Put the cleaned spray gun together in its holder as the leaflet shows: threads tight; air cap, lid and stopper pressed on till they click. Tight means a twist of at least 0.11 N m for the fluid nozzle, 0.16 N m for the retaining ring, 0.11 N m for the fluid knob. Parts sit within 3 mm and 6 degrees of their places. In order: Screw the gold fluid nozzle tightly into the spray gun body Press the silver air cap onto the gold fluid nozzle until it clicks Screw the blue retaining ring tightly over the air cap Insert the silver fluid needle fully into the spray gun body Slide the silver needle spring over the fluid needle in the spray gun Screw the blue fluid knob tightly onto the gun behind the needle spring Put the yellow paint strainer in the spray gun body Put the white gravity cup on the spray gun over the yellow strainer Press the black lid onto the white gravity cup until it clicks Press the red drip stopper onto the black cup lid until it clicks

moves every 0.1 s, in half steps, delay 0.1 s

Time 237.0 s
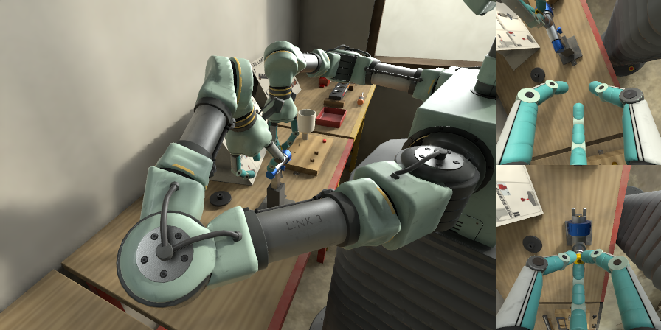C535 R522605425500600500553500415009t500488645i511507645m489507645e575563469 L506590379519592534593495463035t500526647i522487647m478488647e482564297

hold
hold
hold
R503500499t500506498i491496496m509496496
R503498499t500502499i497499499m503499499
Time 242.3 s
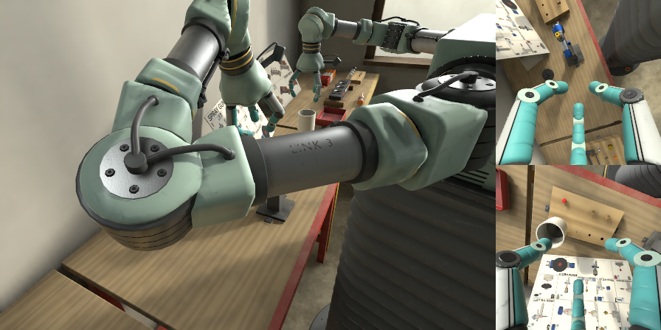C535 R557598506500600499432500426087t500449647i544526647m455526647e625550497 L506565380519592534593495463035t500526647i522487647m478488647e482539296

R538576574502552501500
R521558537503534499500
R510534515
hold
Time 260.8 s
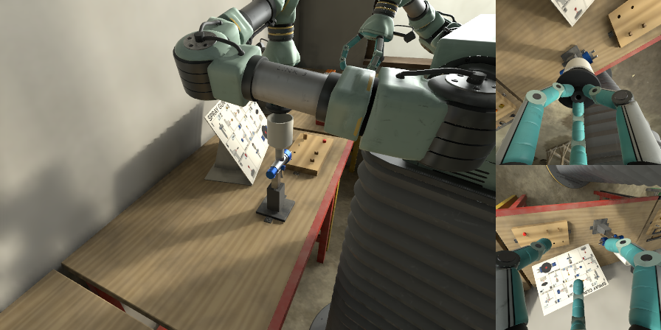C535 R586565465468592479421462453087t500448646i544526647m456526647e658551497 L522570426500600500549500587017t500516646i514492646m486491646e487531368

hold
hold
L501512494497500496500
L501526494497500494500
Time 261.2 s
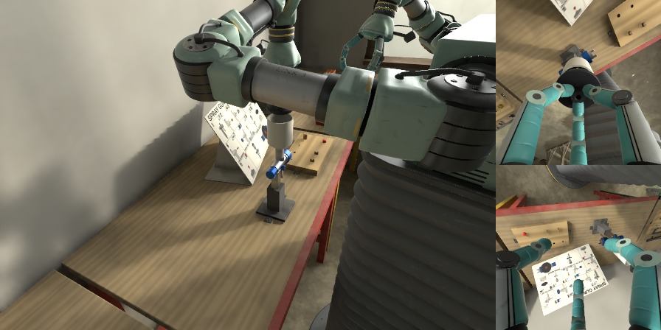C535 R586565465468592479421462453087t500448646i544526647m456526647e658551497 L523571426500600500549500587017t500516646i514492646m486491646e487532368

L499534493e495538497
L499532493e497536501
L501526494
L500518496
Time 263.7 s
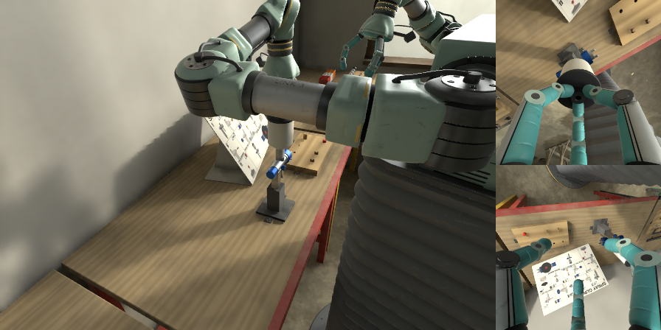C535 R586565465468592479421462453087t500448646i544526647m456526647e658551497 L523578425503600499549499587018t500517645i514492645m485491645e486539368

L500496496t500505500i504498500m496498500
L500492496t500507501i506496501m495497501
L500482496t500507502i507496503m495497502
L500472496t500504501i504498502m497499501
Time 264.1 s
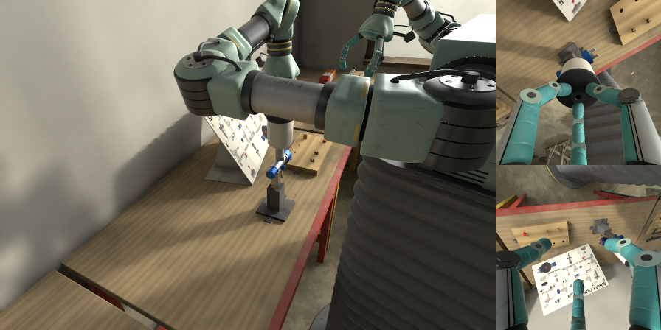C535 R586565465468592479421462453087t500448646i544526647m456526647e658551497 L523578425503600499549500587029t500523646i519489645m481488646e486538368

L499460497t500501501i501499501
L499456497
L499464497
hold
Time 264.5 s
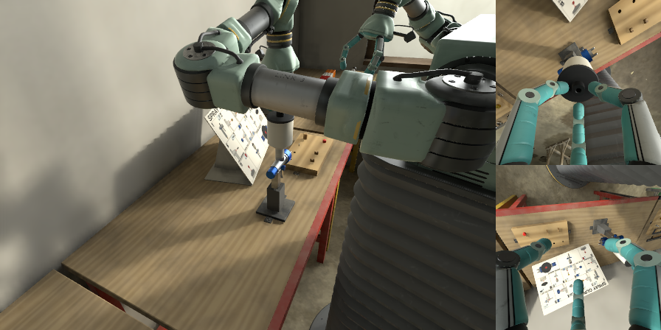C535 R586565465468592479421462453087t500448646i544526647m456526647e658551497 L522573425503600499549500587034t500525647i522487647m479488646e486535368

L500488496
hold
hold
hold
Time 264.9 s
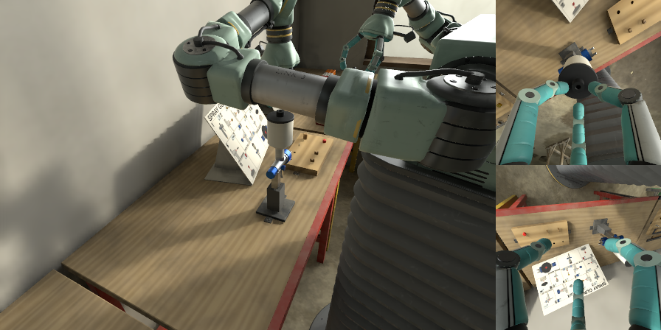C535 R586565465468592479421462453087t500448646i544526647m456526647e658551497 L522571425503600499549500587034t500525647i522487647m479488646e486533368

R498522512509480500500t500505500i496498500m504498500
R493550533520458502500t500512500i490494500m510494500
R489590560530428503500t500512500i490494500m510494500
R486622582539402504500t500512500i490494500m510494500
R484642597543384501500t500512500i490494500m510494500
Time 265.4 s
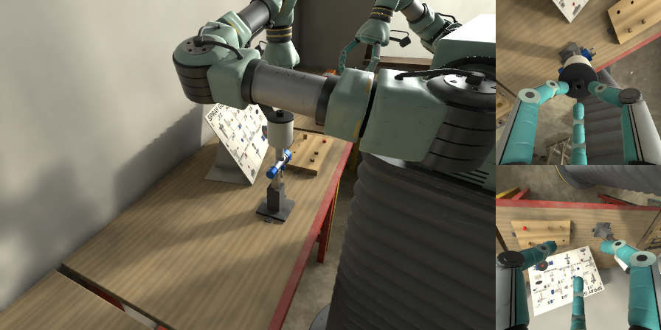C535 R586571469470593481429465439069t500458646i537521647m463521647e660552497 L522571425503600499549500587034t500525647i522487647m479488646e486532368

R483654603546376500500t500512500i489494500m510494500
R484658606543370497500t500512500i489494500m511494500
R484658606541368496500t500510500i490494500m510494500
R482658605538366494500t500505499i493496498m507496498
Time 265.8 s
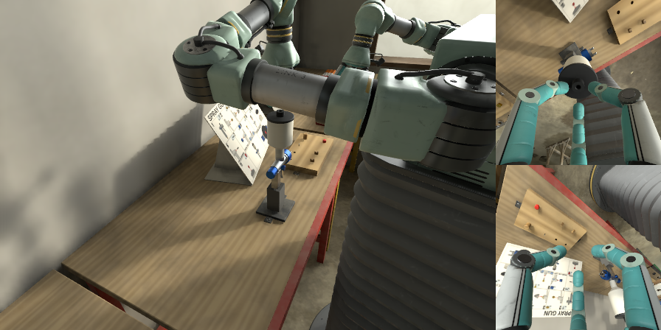C535 R583592484479597486478481404041t500473647i525514647m475514647e662555496 L522571425503600499549500587034t500525647i522487647m479488646e486532368

R482660605534366492500t500502500i497498500m502499500
R482664600529366489500t500504499i495497498m505497498
R486662591526368487500t500511496i487492494m513492494
R489646568521384487500t500501499i498499499m502499499
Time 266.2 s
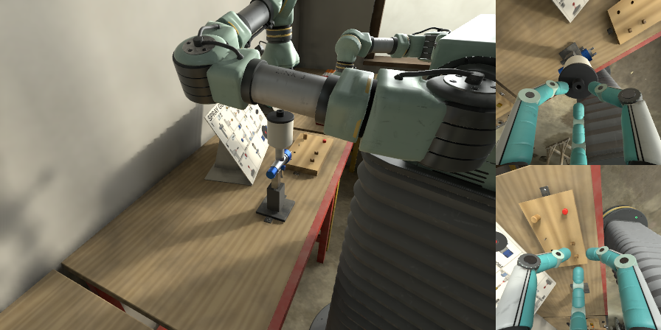C535 R581617500490599492544497410026t500479646i518510646m481511646e656559496 L522571425503600499549500587034t500525647i522487647m479488646e486532368

R493620542518404489500t500504499i494497498m506497498
R496580519511438492500t500494503i507504504m494504504
hold
hold
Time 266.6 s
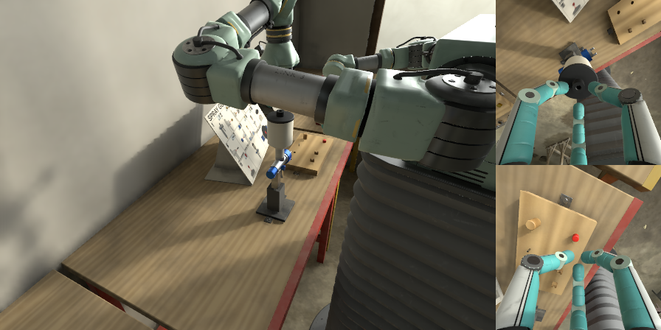C535 R579637509499600498584500446014t500484645i512507644m488507644e648565496 L522571425503600499549500587034t500525647i522487647m479488646e486532368

R499504497503494499500
hold
R499498497
hold
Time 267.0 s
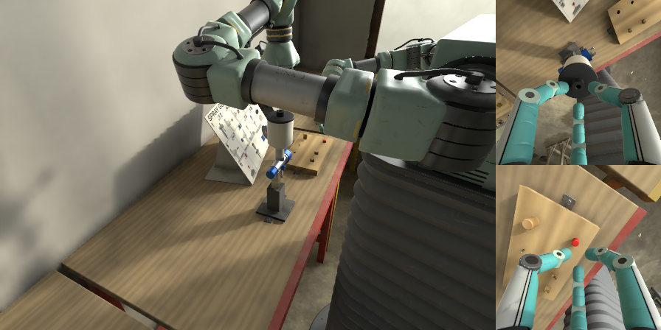C535 R579639509500600500587500451025t500479647i518510647m483510647e647565496 L522571425503600499549500587034t500525647i522487647m479488646e486532368

R499498497
R497514501
R494530506
R493538508
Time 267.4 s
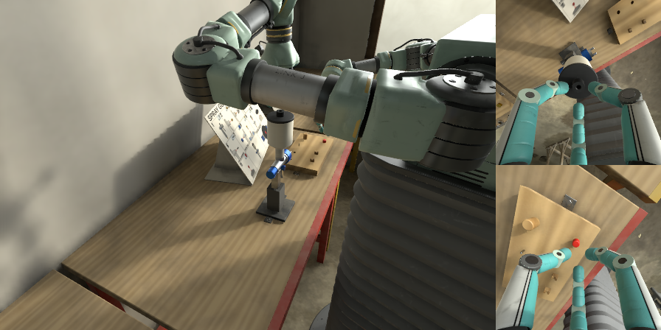C535 R579640510500600500587500451025t500479647i518510647m483510647e647566496 L522571425503600499549500587034t500525647i522487647m479488646e486532368

R492538507
R494538506
R497538501
R498536499
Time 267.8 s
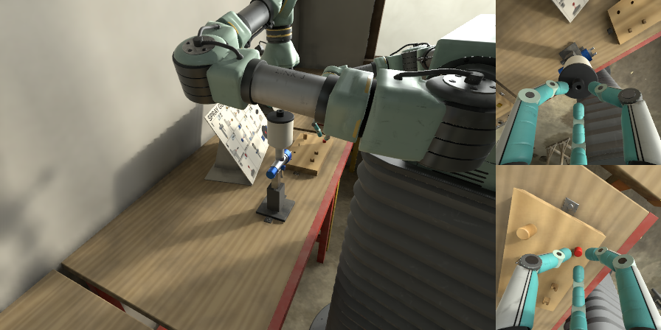C535 R578647511500600500587500451025t500479647i518510647m483510647e645569495 L522571425503600499549500587034t500525647i522487647m479488646e486532368

R499530497
hold
R502510497
hold
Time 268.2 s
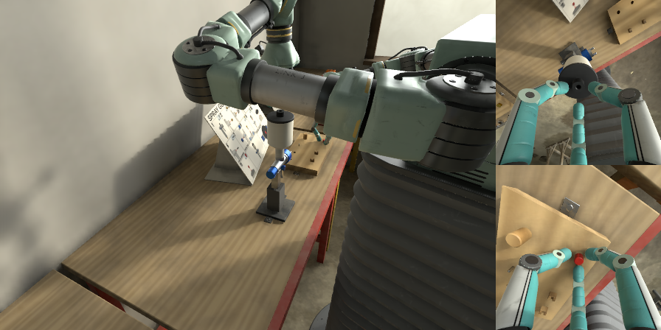C535 R578651511500600500587500451025t500479647i518510647m483510647e643572494 L522571425503600499549500587034t500525647i522487647m479488646e486532368

Rm499500500
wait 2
Rt500505500i496498500m504498500
hold
Rt500505500i496497500m504498500
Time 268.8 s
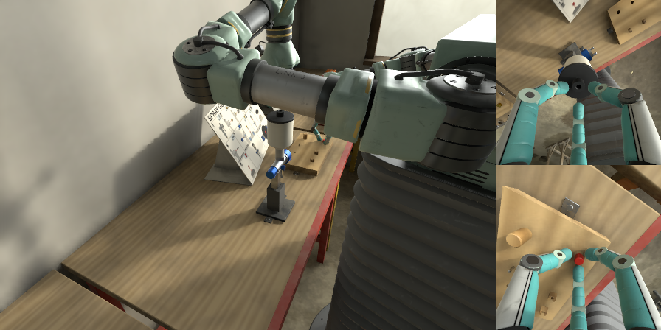C535 R578651511500600500587500451021t500482647i516510647m484509646e643572494 L522571425503600499549500587034t500525647i522487647m479488646e486532368

R502502497t500505500i496497500m504497500
Rt500503498i496498498m503498498
R502500497t500510496i489493494m511493494
R502498497t500511494i485492491m514492491
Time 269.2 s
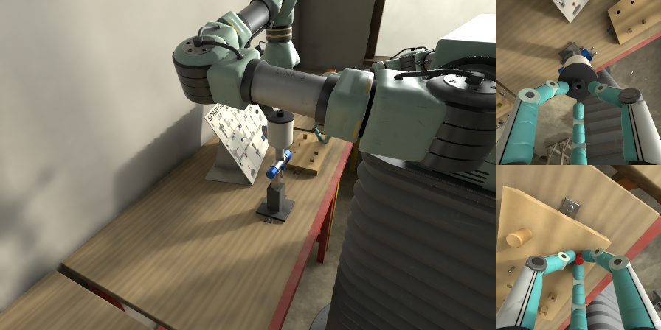C535 R578651511500600500587500451012t500487646i512507646m488507646e643572494 L522571425503600499549500587034t500525647i522487647m479488646e486532368

R502492497t500513494i483491490m517491490
R502486497t500513493i483490489m518490489
R502478497i483490489
R500470496
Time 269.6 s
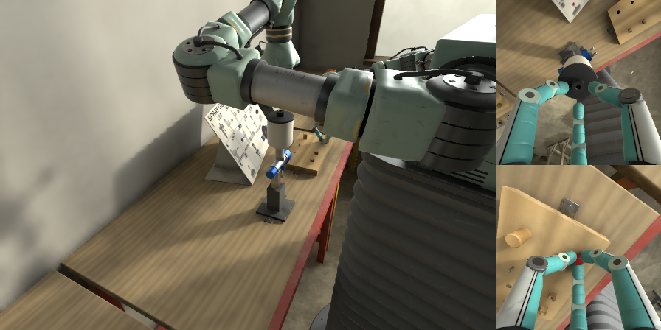C535 R578651511500600500587500451009t500488645i511506645m489506645e644572494 L522571425503600499549500587034t500525647i522487647m479488646e486532368

R500464496
R500466496
hold
Ri483491490m516491490
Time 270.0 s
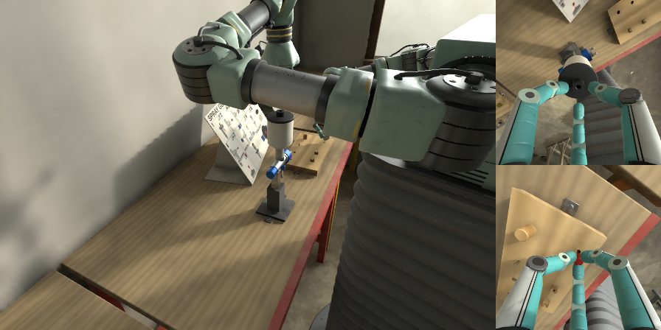C535 R578646511500600500587500451009t500488645i511506645m489506645e644569495 L522571425503600499549500587034t500525647i522487647m479488646e486532368

hold
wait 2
R501496498
R499492497 L501494494
R498466495500498500500 L497472485505500498500
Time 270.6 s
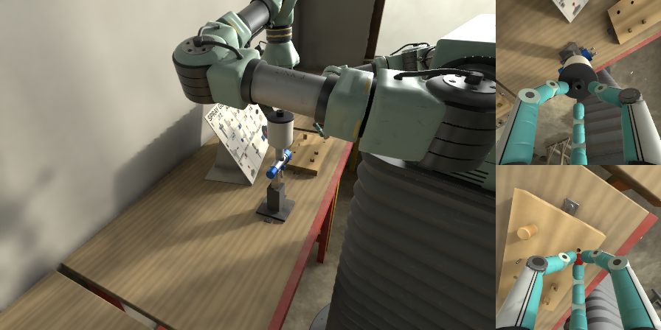C535 R578646511500600500587500451009t500488645i511506645m489506645e645569495 L522571425503600499549500587034t500525647i522487647m479488646e486532368

R493434484500494500500 L491444467512500495500
R474398456500488500500 L478424430521500491500e467490420
R453374425500482500500 L466418389527500488500e453504375
R434364394500480500500 L454436353531500485500
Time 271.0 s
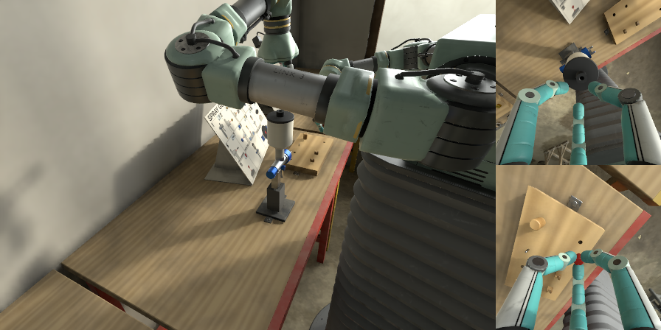C535 R576637509500600500589500454009t500488645i511506645m489506645e645565496 L521564421505600505549493587034t500525647i522487647m479488646e485530364

R421364375500478500500 L447462330534498485500
R417370366500478500500 L443492321534498485500
R415376365500476500500 L445514324532498484500
R415378362500478500500 L456534354528500486500
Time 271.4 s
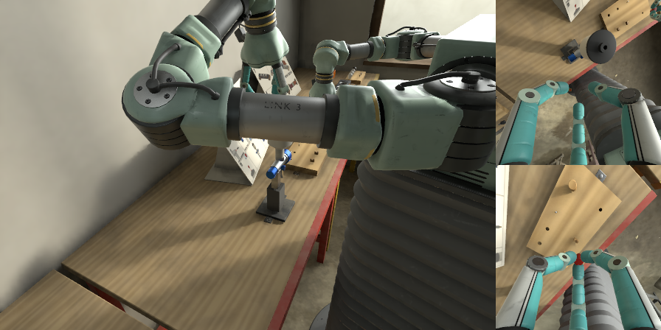C535 R565617491499600500593501464009t500488645i511506645m489506645e637557498 L513558397513597523547474584034t500525647i522487647m479488646e477536336

R415380362498478499500 L469546388522500489500
R415382362498478499500 L483538433
R415384362498478499500 L494524467
R415384362500476500500e360430451
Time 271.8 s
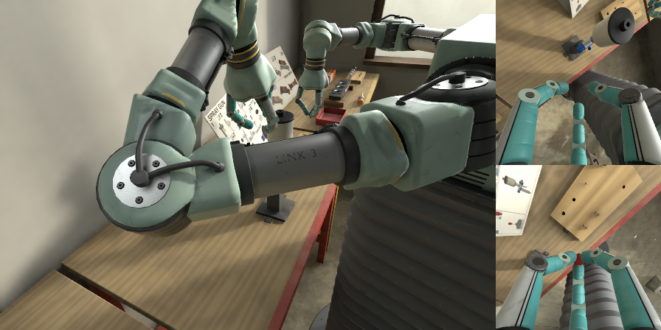C535 R551600471499600500597500475009t500488645i511506645m489506645e620548496 L508564381518592534545462581034t500525647i522487647m479488646e479547307

R415384362500478500500e359430441
R413384361500478500500e359428428 Le498506503
R412384359500478500500
R413386357500476500500
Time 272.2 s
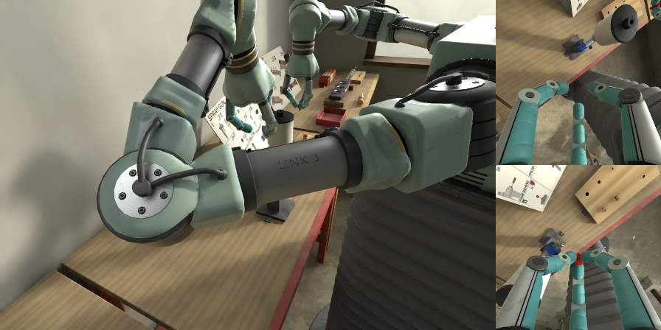C535 R538583451500600500599500487009t500488645i511506645m489506645e600537488 L508565380518592534545462581034t500525647i522487647m479488646e480548304

R417396359500478500500
R430422380500480500500
R445452407500484500500
R468480443
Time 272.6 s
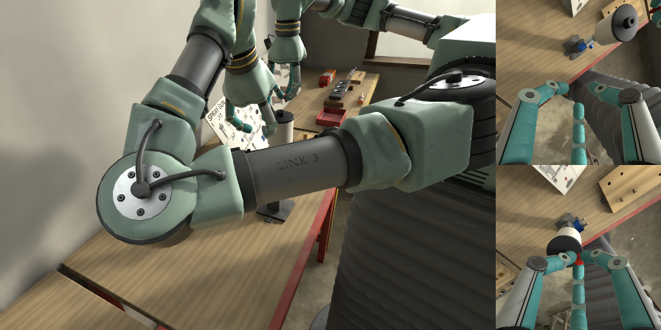C535 R525568430500600500600500498009t500488645i511506645m489506645e582525474 L508565380518592534545462581034t500525647i522487647m479488646e480548304

hold
hold
hold
R503496499499500502500
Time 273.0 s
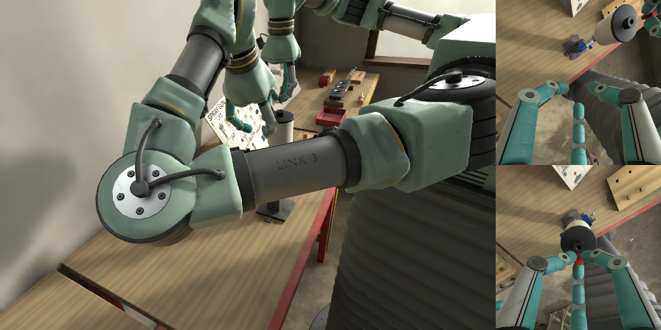C535 R522567425500600500600500501009t500488645i511506645m489506645e576522468 L508565380518592534545462581034t500525647i522487647m479488646e480548305

hold
hold
hold
R506498501
